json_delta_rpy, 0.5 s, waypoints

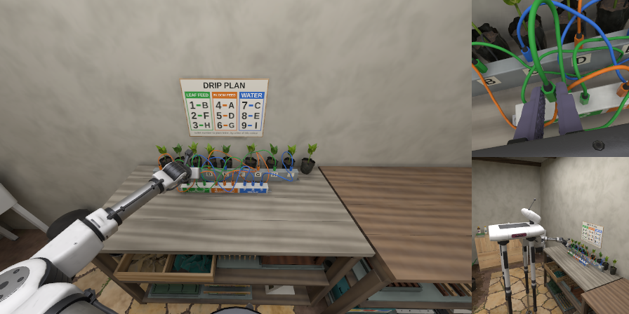R 848 211 937, 77 -2 -64, -2 -100 0, 15. Base. Head 0 34. Camera 259 1 1434, 82 0 -57, 0 -100 0

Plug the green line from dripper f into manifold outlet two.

{"arm": {"position": {"x": 10.3, "y": -2.7, "z": -49.9}, "rotation": {"roll": -0.2, "pitch": -0.3, "yaw": 0.2}, "grip": 0.00}, "base": {"forward": 0.1, "left": -0.2, "turn_left": 0.0}, "head": {"pan": 0.1, "tilt": 0.1}}
